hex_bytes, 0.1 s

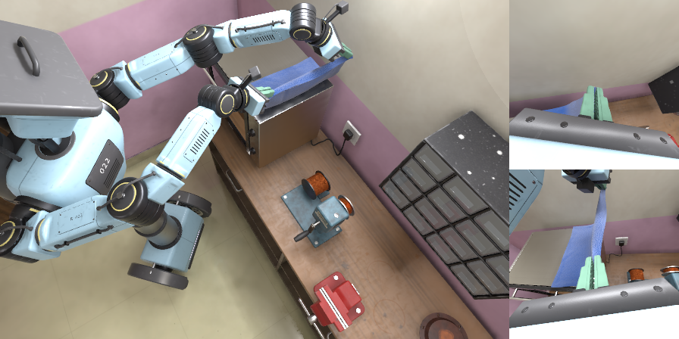R 28 683 566, 62 54 57, 68 0 -73, 4. L 273 676 709, 75 65 14, 18 1 -98, 4. Camera 2037, -2 91 42, 100 2 0

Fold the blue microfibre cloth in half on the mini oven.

7DD7E3811800800800F437CC7F3822800800800FFF
